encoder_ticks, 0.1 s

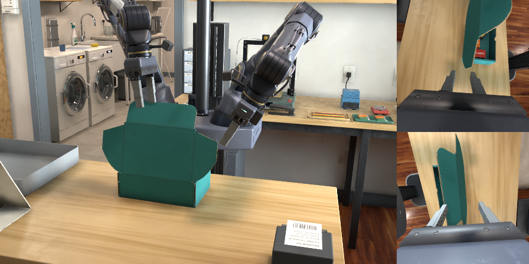R joints -18 37 12 75 -21 72 -54, 515 -21 293, 5 14 -99, 100 -3 5, 75. L joints 25 40 27 75 -7 69 -92, 545 215 215, -1 -50 -86, -100 2 1, 35. Torso joints 527. Base. Camera 1635 426 549, -93 -25 -28, -26 97 1
1841,2475,2189,2904,1814,2870,1437,75,2336,2503,2352,2905,1966,2838,1001,35,527,0,0,2048

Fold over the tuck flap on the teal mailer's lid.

1842,2446,2180,3038,1790,2746,1474,74,2335,2503,2352,2904,1966,2840,1001,35,526,0,0,2048
